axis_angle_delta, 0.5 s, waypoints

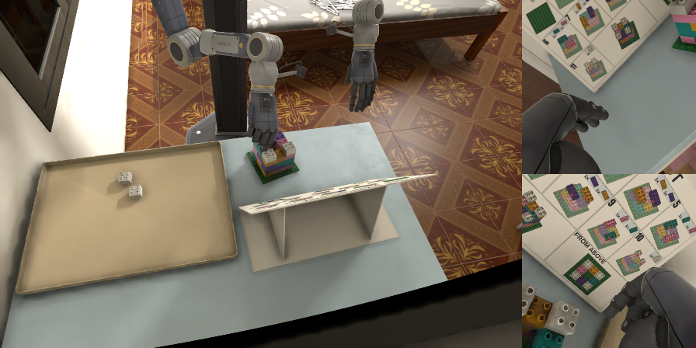R 510 119 155, 4 -20 -98, 98 20 0, 23, tips 15 20 124, 15 73 126, 6 44 74, -10 40 66, -21 39 60. L 303 411 132, 0 0 -100, -100 0 0, 96, tips 15 12 123, 21 -106 124, 4 -106 125, -12 -107 122, -28 -104 102. Base. Camera 1063 81 836, -55 4 -84, 2 100 4

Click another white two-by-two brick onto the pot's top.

right position: 4.0 -17.7 -2.5; rotation: 0.06 0.02 -1.00 1.6; gripper: 2.3; thumb: -0.1 0.0 0.0; index: 0.0 0.0 0.0; middle: 0.0 0.0 0.0; ring: 0.0 0.0 -0.1; little: 0.0 0.0 0.0
left position: 0.0 0.0 0.0; rotation: 1.00 0.06 -0.01 0.1; thumb: 0.0 0.0 0.0; index: 0.0 0.0 0.0; middle: 0.0 0.0 0.0; ring: 0.0 0.0 0.0
base: 0.0 0.0 0.0
